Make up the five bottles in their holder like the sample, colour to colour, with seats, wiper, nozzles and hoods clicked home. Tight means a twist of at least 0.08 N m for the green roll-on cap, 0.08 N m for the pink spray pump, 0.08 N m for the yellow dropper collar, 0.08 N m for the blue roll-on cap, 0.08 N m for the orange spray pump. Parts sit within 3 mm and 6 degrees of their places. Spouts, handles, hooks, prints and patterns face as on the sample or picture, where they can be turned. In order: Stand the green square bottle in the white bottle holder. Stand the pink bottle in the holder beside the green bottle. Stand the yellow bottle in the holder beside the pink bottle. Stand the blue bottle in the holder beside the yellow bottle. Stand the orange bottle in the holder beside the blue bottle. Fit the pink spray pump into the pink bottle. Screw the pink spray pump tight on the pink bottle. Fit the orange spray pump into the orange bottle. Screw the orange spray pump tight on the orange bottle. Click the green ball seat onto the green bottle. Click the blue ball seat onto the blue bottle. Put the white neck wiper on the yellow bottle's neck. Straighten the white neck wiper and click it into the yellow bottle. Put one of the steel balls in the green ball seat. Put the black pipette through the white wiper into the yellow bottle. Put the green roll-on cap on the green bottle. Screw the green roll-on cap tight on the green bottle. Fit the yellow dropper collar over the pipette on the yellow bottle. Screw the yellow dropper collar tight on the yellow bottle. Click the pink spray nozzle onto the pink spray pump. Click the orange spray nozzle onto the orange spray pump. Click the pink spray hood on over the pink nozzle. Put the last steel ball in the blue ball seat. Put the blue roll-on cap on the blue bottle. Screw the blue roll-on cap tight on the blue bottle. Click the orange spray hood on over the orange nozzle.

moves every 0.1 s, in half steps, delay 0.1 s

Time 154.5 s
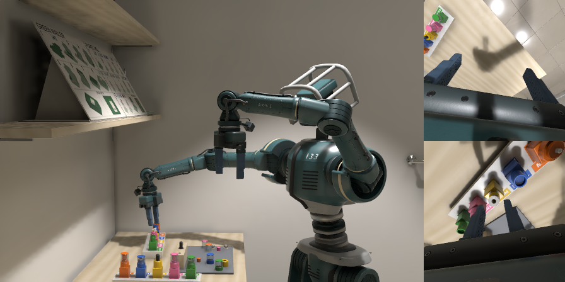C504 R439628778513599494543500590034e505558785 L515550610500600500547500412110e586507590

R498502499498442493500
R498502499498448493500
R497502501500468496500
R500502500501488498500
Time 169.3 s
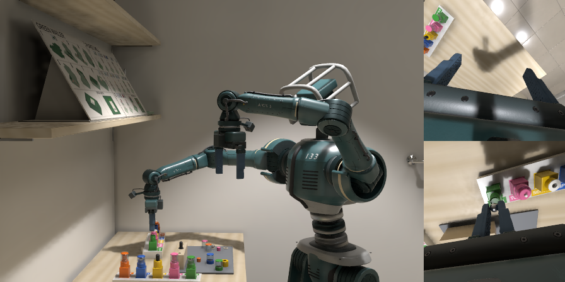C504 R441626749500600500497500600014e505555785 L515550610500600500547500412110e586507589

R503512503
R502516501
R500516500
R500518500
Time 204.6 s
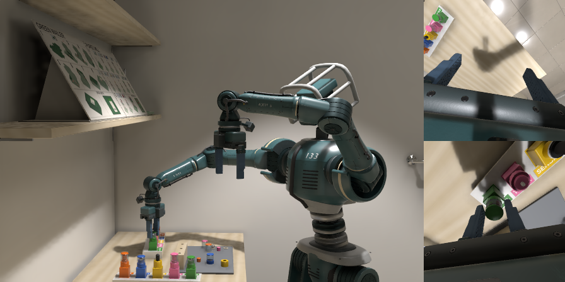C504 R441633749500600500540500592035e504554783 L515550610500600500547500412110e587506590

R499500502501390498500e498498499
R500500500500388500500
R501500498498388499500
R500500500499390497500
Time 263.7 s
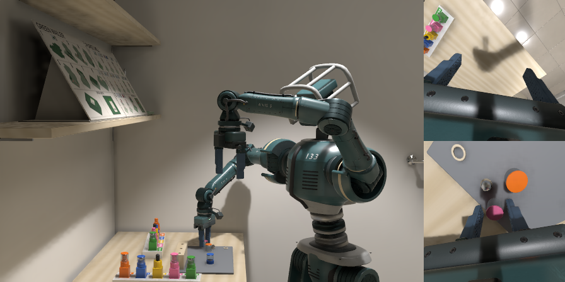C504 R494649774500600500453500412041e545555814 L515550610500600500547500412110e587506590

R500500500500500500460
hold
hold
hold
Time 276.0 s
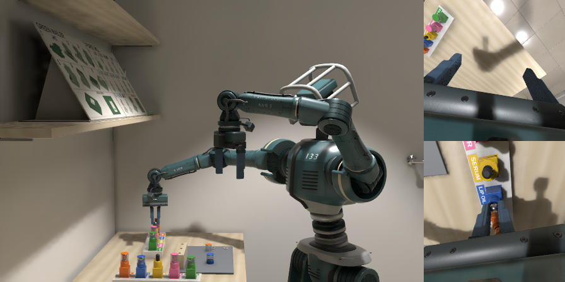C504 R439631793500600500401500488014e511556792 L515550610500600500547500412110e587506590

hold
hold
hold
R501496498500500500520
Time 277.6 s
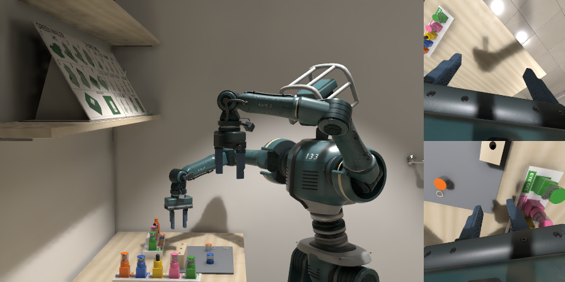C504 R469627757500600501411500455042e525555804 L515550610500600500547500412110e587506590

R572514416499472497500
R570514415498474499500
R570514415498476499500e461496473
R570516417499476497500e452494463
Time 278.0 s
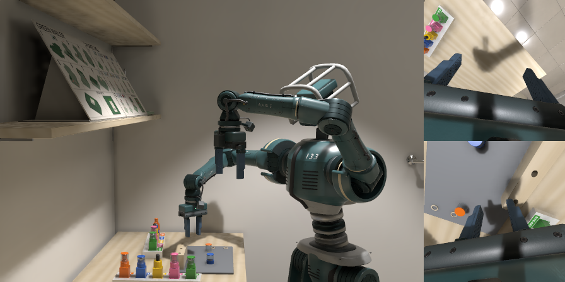C504 R485630739499600500422500438042e521555802 L515550610500600500547500412110e587506590

R560518426500482500500
R550526440500488500500
R533532463
R517536483
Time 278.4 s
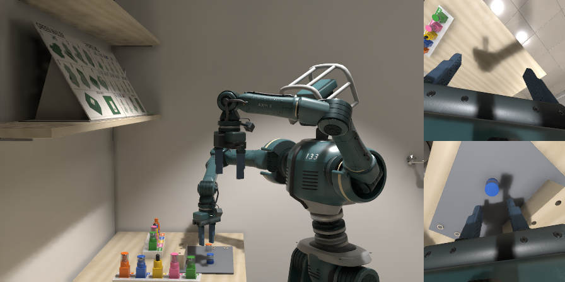C504 R498634723500600501431500428042e511555793 L515550610500600500547500412110e587506590

R504524495
hold
hold
hold
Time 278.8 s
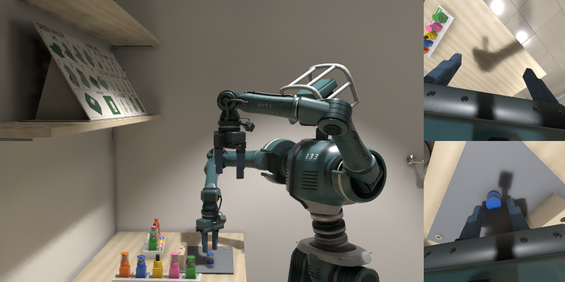C504 R501639721500600500431500427042e509557790 L515550610500600500547500412110e587506590

R501520503
R501540503
R502542501
R502530501
R502516501500498500500
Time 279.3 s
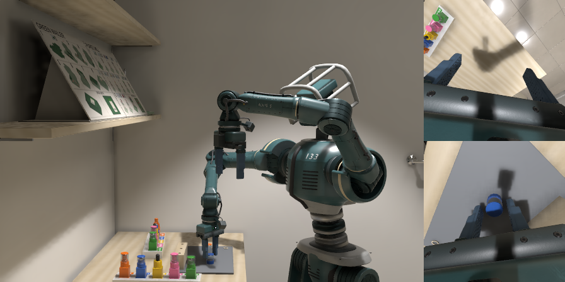C504 R501646721500600500431500428042e508559788 L515550610500600500547500412110e587506590

R500504500
hold
R500500500500500500460
R500500500500500500460
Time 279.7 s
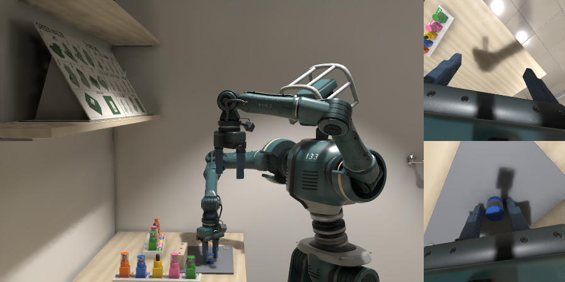C504 R501648721500600500432500427042e508560788 L515550610500600500547500412110e587506590

R500500500500500500460
hold
hold
hold
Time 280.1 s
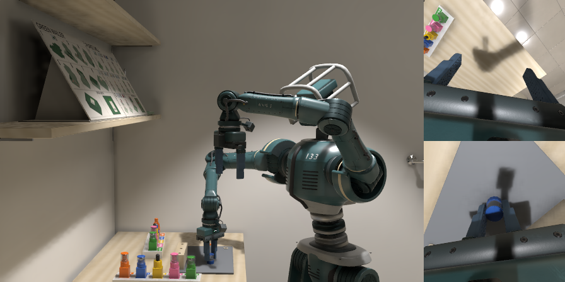C504 R501648721500600500432500427027e508560788 L515550610500600500547500412110e587506590

R499496502
R493474508
R482452519
R463442542500498500500
R446444563500496500500
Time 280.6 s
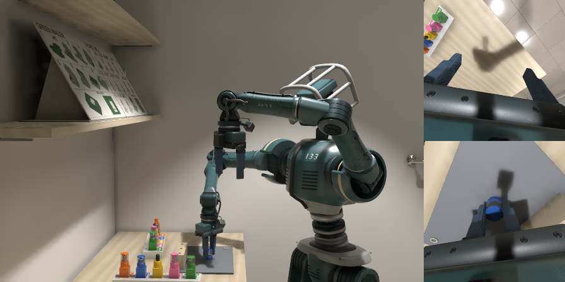C504 R499642723500600500432500427027e510558791 L515550610500600500547500412110e587506590

R436454574500492500500
R432462579500488500500
R432466579503486499500
R432468579502486501500
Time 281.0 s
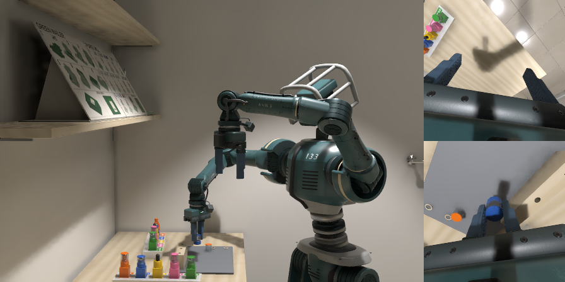C504 R486632738500600499436499423027e521555801 L515550610500600500547500412110e587506590

R431472581500486500500
R430474583500486500500
R431476581502486501500
R431476581502486501500
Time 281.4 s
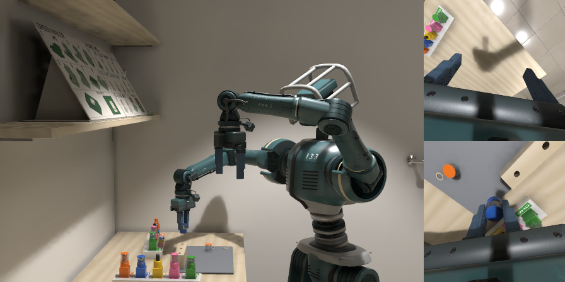C504 R471625756500600499444500417027e526555805 L515550610500600500547500412110e587506590

R431476581502486501500
R428478582502486501500
R428482582502486501500
R431484581500486500500e465488474 Le500500500
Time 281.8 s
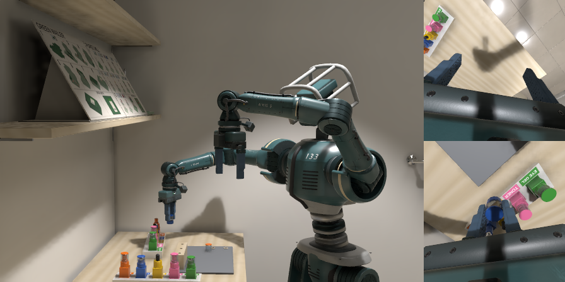C504 R455620773500600500453500412027e523554803 L515550610500600500547500412110e587506590

R436492574502490501500
R444498564502494501500
R464516544
R477526526
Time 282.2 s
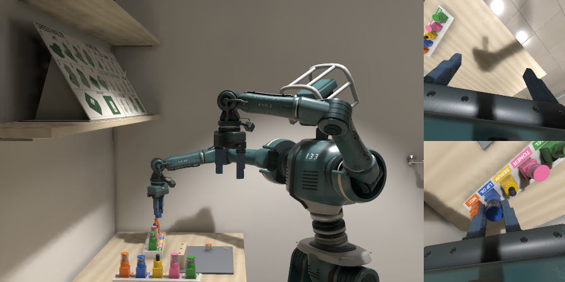C504 R442618789501600499460500408027e515552797 L515550610500600500547500412110e587506590

R489520511
hold
hold
hold
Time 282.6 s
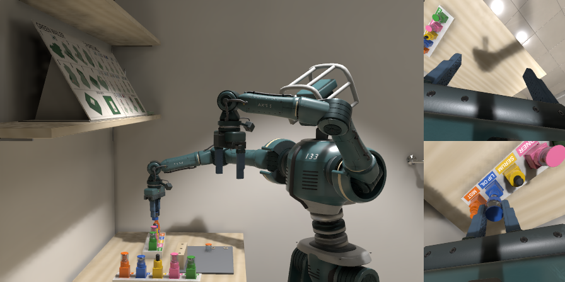C504 R438622793500600500460500408027e512553794 L515550610500600500547500412110e587506590

R504504500505500510500
R509510499509498521500
R509516499510498525500
R505522498509500522500
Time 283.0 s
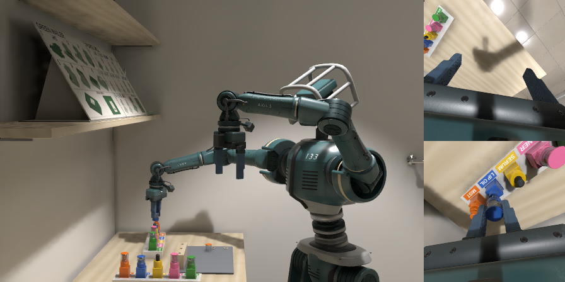C504 R439623792493600504461500408027e517553798 L515550610500600500547500412110e587506590

R501520498505500515500
R500514500
R500510500
R499506502
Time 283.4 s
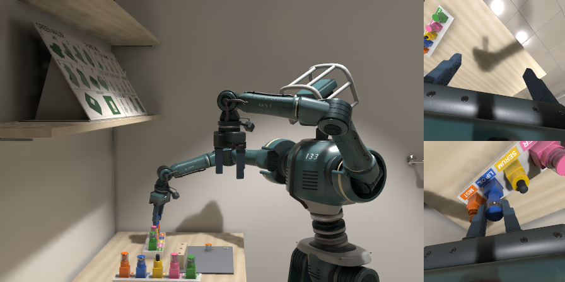C504 R440627792481598508461500408027e522554802 L515550610500600500547500412110e587506590

R497504501
R495504502
R493504502
R493502502500500496500
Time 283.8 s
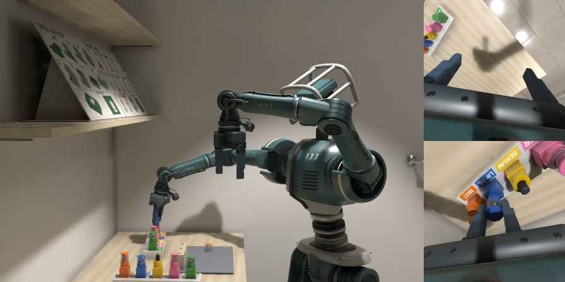C504 R439628793482598508461500408027e521555802 L515550610500600500547500412110e587506590

R495502502496500488500
R497502503492500482500
R500502500493500480500
R503500499494502483500
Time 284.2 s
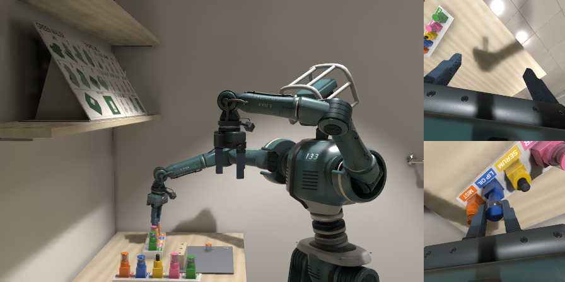C504 R438628793490599504461500408027e516555798 L515550610500600500547500412110e587506590

R503500499494502487500
R503502499497500492500
hold
R500500500
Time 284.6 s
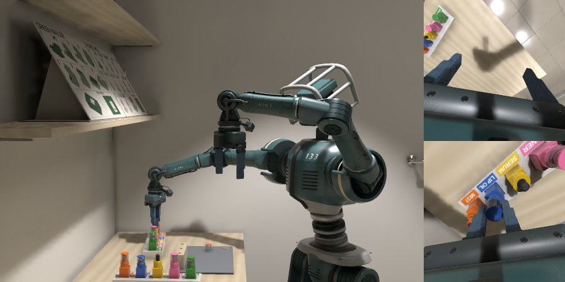C504 R439629793500600500460500408027e512555793 L515550610500600500547500412110e587506590

hold
hold
R500506500
R500512500
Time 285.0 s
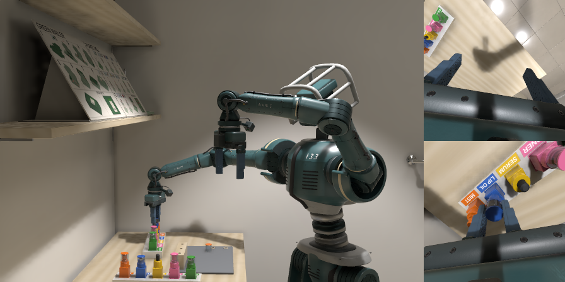C504 R439629793500600500461500408027e512555793 L515550610500600500547500412110e587506590

R500514500
R500512500500508500505
R500508500500544500500
R500504500499582502500
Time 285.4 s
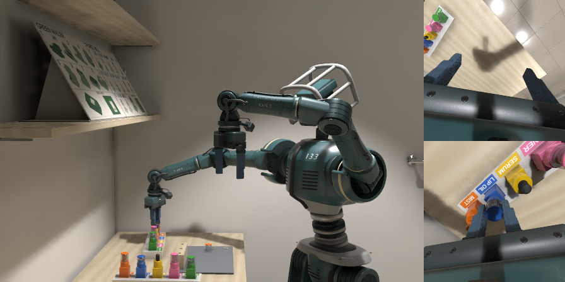C504 R439632793500600500454500411027e511556792 L515550610500600500547500412110e587506590

R500502500499600502500
R500502500501604503500
R500504500502604501500e497494497
R500504500500606500500
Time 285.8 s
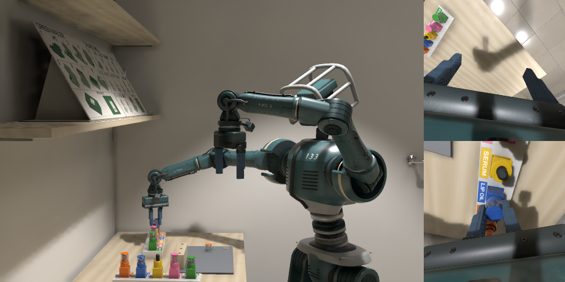C504 R439632793500600500406500465027e511556792 L515550610500600500547500412110e587506590

R500504500499606502500
R500504500501604503500
R500504500502604501500
R497504501502606501500
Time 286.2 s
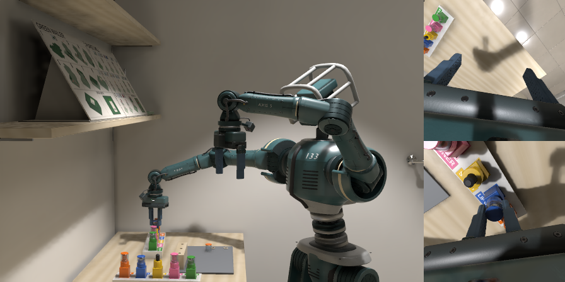C504 R439632793500600500409500542027e511556792 L515550610500600500547500412110e587506590

R499504502502604501500
R499504502501606503500e498494499
R499504502501606503500
R499504502502604501500
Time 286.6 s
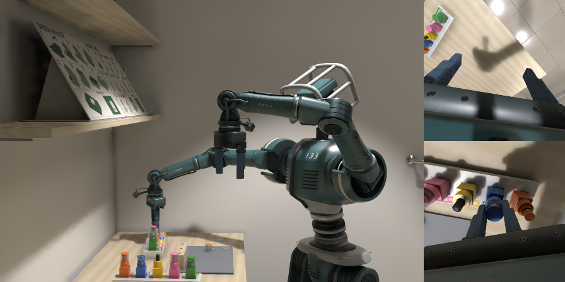C504 R438632793500600500466500594027e510555792 L515550610500600500547500412110e587506590

R499504502502606501500
R499504502501606503500
R501504503501604503500
R501504503502604501500
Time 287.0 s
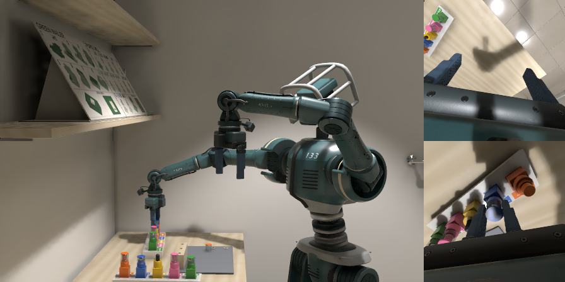C504 R438632793500600500543500590027e510555792 L515550610500600500547500412110e587506590

R499504502502604501500
R501504503502606501500e496492499
R501504503502606501500
R501502503502606501500
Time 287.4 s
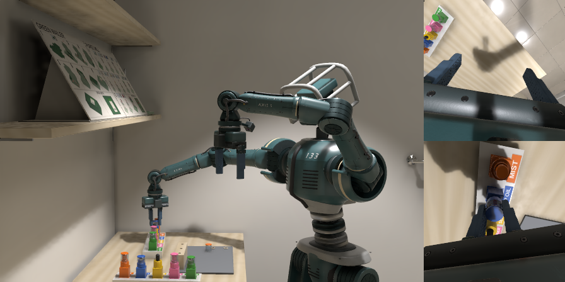C504 R438632793500600500594500533027e510555791 L515550610500600500547500412110e587506590

R501502503502604501500
R501502503502604501500
R502502501502604501500
R500500500501604503500
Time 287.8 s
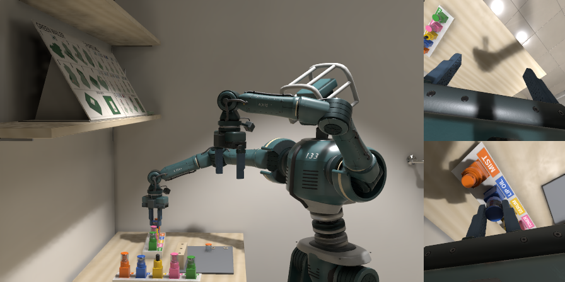C504 R439632793500600500590500457027e510554791 L515550610500600500547500412110e587506590

R500500500499606502500
R500500500500598500500e497494497
R500500500502560501500
R500500500502522501500
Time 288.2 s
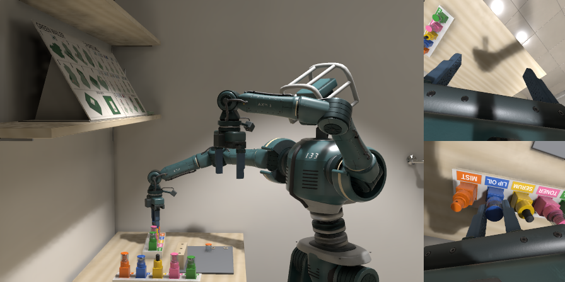C504 R439632793500600500539500408027e510554791 L515550610500600500547500412110e587506590

R500500500500504500500
hold
hold
R500500500500500500510
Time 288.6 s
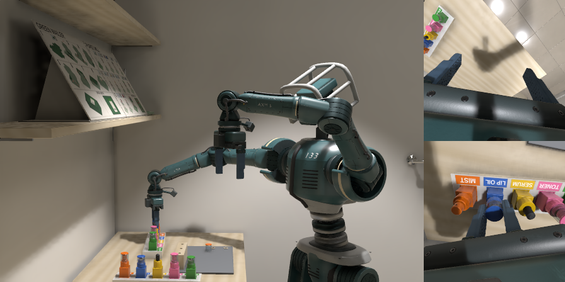C504 R439632793500600500535500406027e510554791 L515550610500600500547500412110e587506590

R500500500500500500508
hold
hold
R500500500500492500500
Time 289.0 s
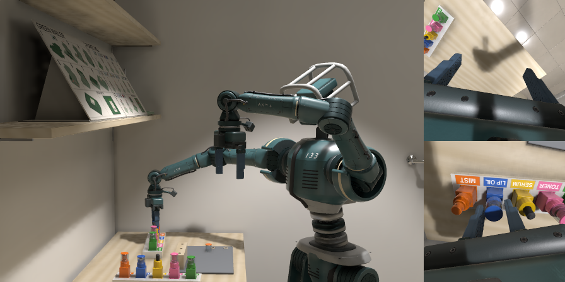C504 R439632793500600500534500406035e510554791 L515550610500600500547500412110e587506590

R500500500500454500500
R500500500501412498500
R502500501501394498500
R500500500499390497500
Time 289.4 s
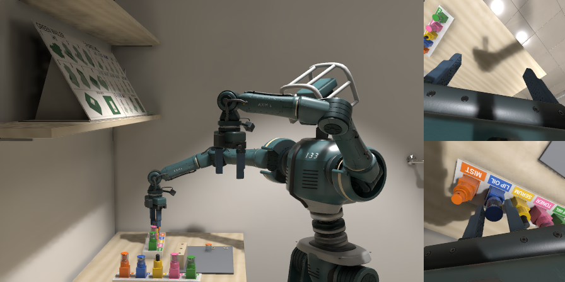C504 R439632793500600500571500430035e510554791 L515550610500600500547500412110e587506590

R499500502499390497500
R498500499498390499500
R500500500500390500500
R500500500501390498500e500494500
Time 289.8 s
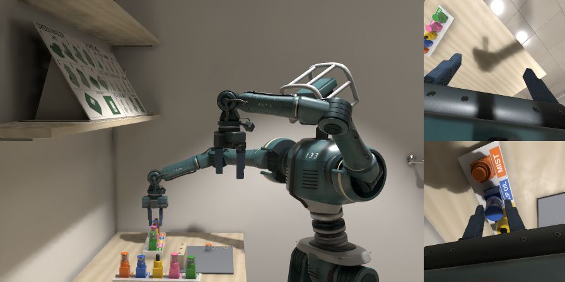C504 R439632793500600500600500505035e510555792 L515550610500600500547500412110e587506590

R500500500499392497500
R499498497499390497500
R500500500499388497500
R499500502498390499500
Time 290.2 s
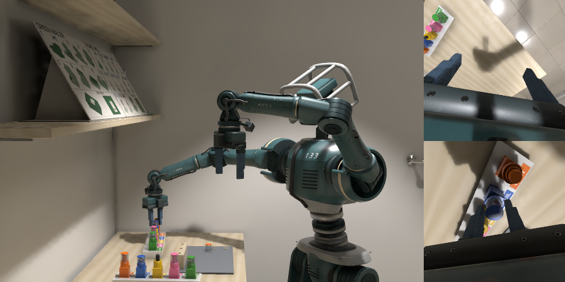C504 R439632793500600500564500577035e510555791 L515550610500600500547500412110e587506590

R500500500498392499500
R500500500501392498500
R500500500501390498500
R500500500498390499500
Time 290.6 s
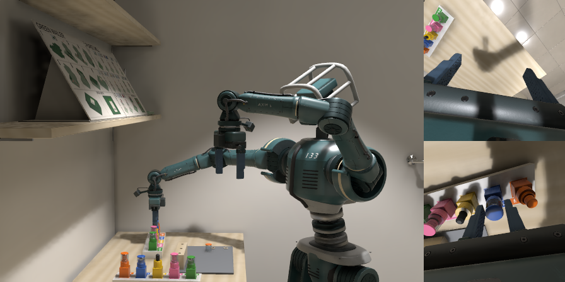C504 R439632793500600500488500599035e510555792 L515550610500600500547500412110e587506590

R500500500498390499500
R500500500499390497500e496496499
R500500500501390498500
R498500499498390499500
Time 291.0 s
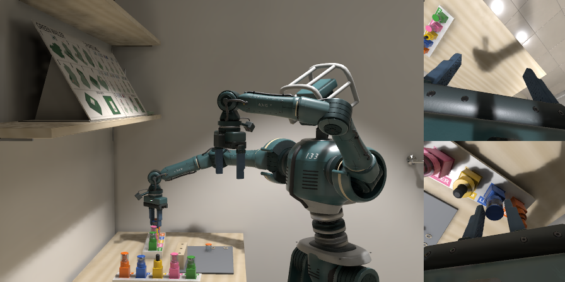C504 R439632793500600500419500558035e511556792 L515550610500600500547500412110e587506590

R500500500499390497500
R500500500501398498500
R500500500500436500500
hold
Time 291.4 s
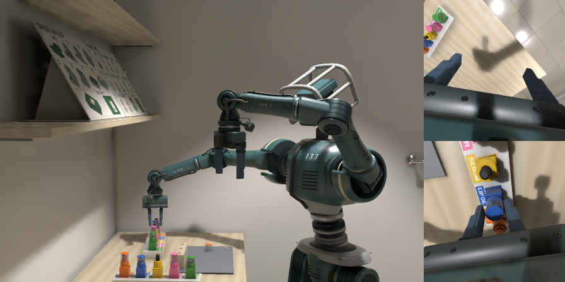C504 R439632793500600500401500486035e511556792 L515550610500600500547500412110e587506590

hold
R500500500500500500488
hold
hold
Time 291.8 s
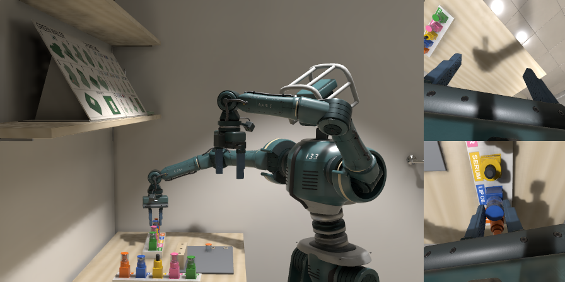C504 R439632793500600500402500481028e511556792 L515550610500600500547500412110e587506590

hold
R500500500500508500500
R500500500500542500495
R500500500500580500500
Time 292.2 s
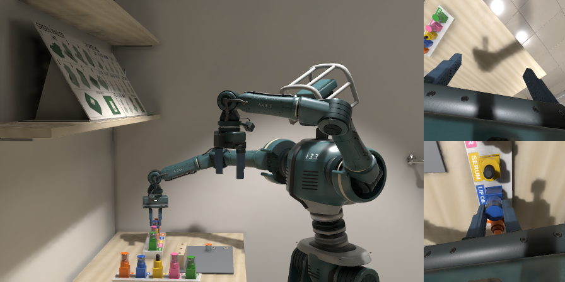C504 R439632793500600500401500488027e511556792 L515550610500600500547500412110e587506590

R500500500502598501500
R500500500501600503500e498494499
R500502500501602503500 Le499502497
R500502500501602503500e499496497 Le500506500
